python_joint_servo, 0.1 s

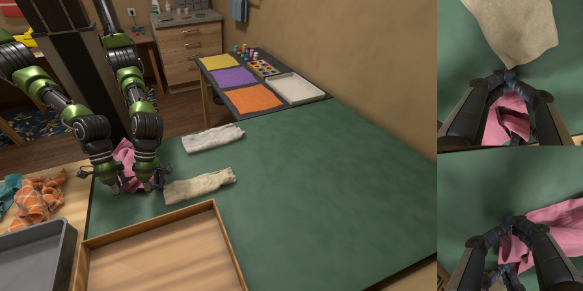R joints -37 39 36 -28 -49 -129, 603 128 24, -8 0 -100, -100 2 8, 0, tips 0 -6 145, 12 0 146, -12 5 148. L joints 7 21 64 28 -60 128, 632 247 16, -6 4 -100, 80 -60 -7, 0, tips 0 1 143, 12 0 145, -12 1 145. Torso joints 688. Base. Camera 1090 342 600, -68 21 -70, 33 94 -4
right.servo_j([-0.639, 0.676, 0.627, -0.486, -0.853, -2.247])
right.gripper.move(0.000)
right.move_thumb(0.000, -0.006, 0.145)
right.move_index(0.012, 0.000, 0.146)
right.move_middle(-0.012, 0.005, 0.148)
left.servo_j([0.114, 0.373, 1.109, 0.482, -1.050, 2.238])
left.gripper.move(0.000)
left.move_thumb(0.000, 0.001, 0.143)
left.move_index(0.012, 0.000, 0.145)
left.move_middle(-0.012, 0.001, 0.145)
torso.move(0.688)
base.move(0.000, 0.000, 0.000)

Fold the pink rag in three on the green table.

right.servo_j([-0.640, 0.673, 0.633, -0.486, -0.856, -2.248])
right.move_thumb(0.000, 0.022, 0.128)
right.move_index(0.012, -0.020, 0.134)
right.move_middle(-0.012, -0.021, 0.133)
left.servo_j([0.112, 0.359, 1.150, 0.472, -1.074, 2.254])
left.move_thumb(0.000, -0.021, 0.129)
left.move_index(0.012, 0.018, 0.135)
left.move_middle(-0.012, 0.020, 0.134)
